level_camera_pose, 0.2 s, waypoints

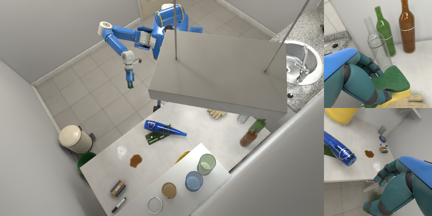R -338 1345 887, 0 100 0, -12 0 -99, 48, tips 15 15 124, 21 78 126, 4 79 125. L 370 1469 806, -11 93 -34, -94 1 34, 35, tips 15 -21 125, 21 -70 126, 4 -72 126. Base. Camera 2451, -7 89 44, 100 8 0
R416836472500600500488500401048t500500500i500500500m500500500 L592867451489593466406501534035t500500500i500500500m500500500 B500500500

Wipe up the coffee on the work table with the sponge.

R415836472500600500488500401049t500499500i501500500 L576867443484593467410500544020t500492499i500504500m500503499
